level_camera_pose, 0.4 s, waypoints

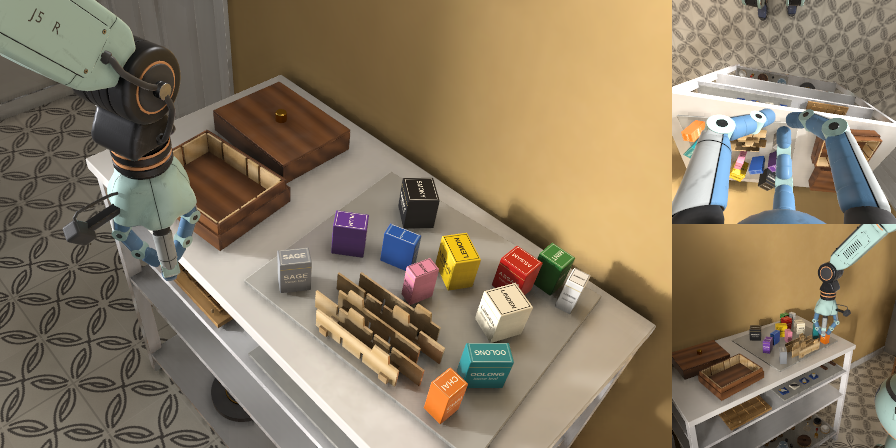R -174 567 498, 0 100 0, -39 0 92, 13, tips 0 -20 145, 10 6 144, -10 6 144. Base. Camera 824, 4 71 71, 100 -5 0
R456642374500600500461500592013t500500500i500500500m500500500 B500500500

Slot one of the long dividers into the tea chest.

R456642374500600500461500592012t500505500i498500499m502499499 B545481490
